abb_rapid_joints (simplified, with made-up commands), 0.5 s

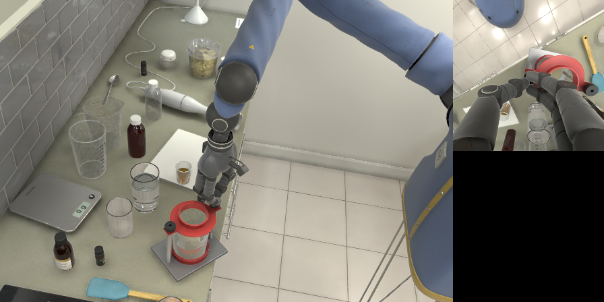R joints 109 19 -106 111 -76 13 123, 671 15 1090, 0 -1 -100, 54 84 -1, 0, tips 0 -9 176, 15 4 176, -15 6 176. Torso joints 772. Base. Camera 559 893 2022, 8 -75 -66, -98 -18 8
MoveAbsJ [109.2,19.4,-105.8,110.8,-76.0,13.4,122.9], v10, fine, tool0;
g_MoveTo 0.0;
Set_thumb [0.0,-9.2,176.1];
Set_index [15.2,4.3,175.7];
Set_middle [-15.2,5.9,176.1];
Set_torso [772.1];
Set_base [0.0,0.0,0.0];

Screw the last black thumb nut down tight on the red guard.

MoveAbsJ [111.5,19.0,-108.4,111.2,-72.8,14.4,120.5], v30, fine, tool0;
Set_thumb [0.0,-8.7,174.6];
Set_index [15.2,8.9,176.8];
Set_middle [-15.2,9.3,176.6];
Set_torso [773.3];
Set_base [0.0,0.2,0.0];
